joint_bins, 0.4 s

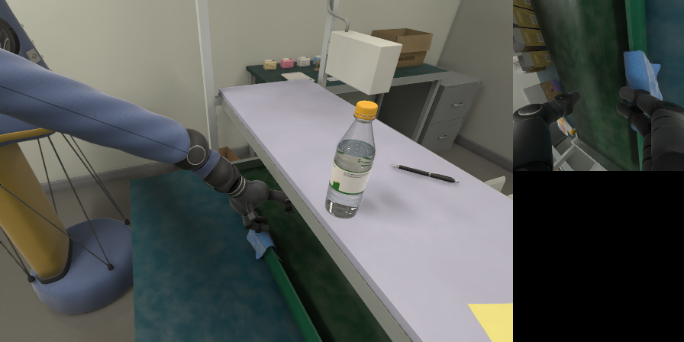R joints -24 105 -11 96 -16 -2 -58, 737 -815 136, 63 -5 -78, -73 30 -61, 64, tips 0 -43 177, 15 45 177, -15 44 178. Torso joints 698. Camera 422 -1328 728, 35 73 -58, 90 -43 1

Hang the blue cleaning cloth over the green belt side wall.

160 159 68 150 165 129 148 110 128 128 128 128 120 129 128 125 128 129
